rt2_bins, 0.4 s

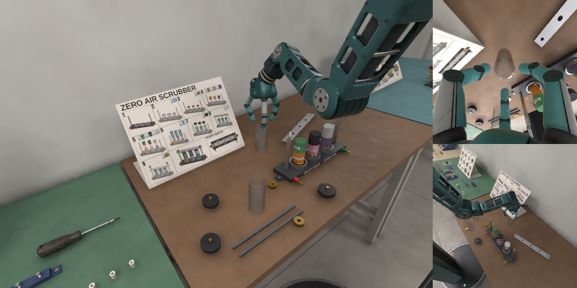R 512 -121 938, 0 0 -100, -93 -37 0, 60, tips 0 -39 153, 33 19 153, -33 19 153. Base. Camera -55 435 1336, 72 -44 -53, -56 -83 -8

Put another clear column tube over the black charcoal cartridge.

0 128 128 125 128 128 128 151 128 128 128 128 128 128 128 128 128 128 128 128
